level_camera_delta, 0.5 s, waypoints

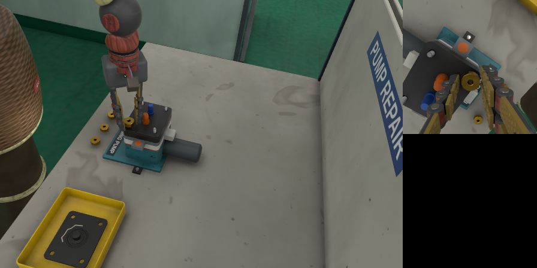R -130 584 624, 0 100 0, -92 0 -40, 32. Camera 737, 7 71 70, 100 -10 0

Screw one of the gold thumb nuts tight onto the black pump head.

R500500500500430500487
